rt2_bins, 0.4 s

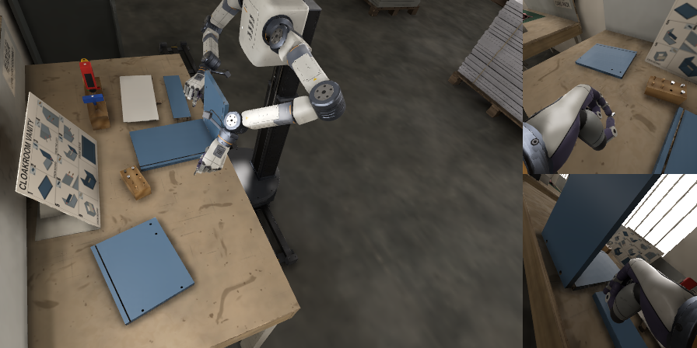R 367 41 915, 33 34 -88, 61 64 47, 0, tips 21 44 80, 18 48 125, 6 44 75, -10 41 66, -23 39 60. L 450 452 966, 40 -31 -86, -48 -87 9, 0, tips 17 -36 107, 19 -53 107, 7 -44 65, -10 -42 58, -21 -41 53. Base. Camera 654 1202 1888, -35 -55 -76, -92 36 16

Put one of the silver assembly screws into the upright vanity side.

0 128 128 128 128 128 128 255 128 128 128 128 128 128 128 128 128 128 128 128 128 128 128 188 121 128 100 163 129 255 128 128 128 128 128 128 128 128 128 128 128 128 128 128 128 128 128 128
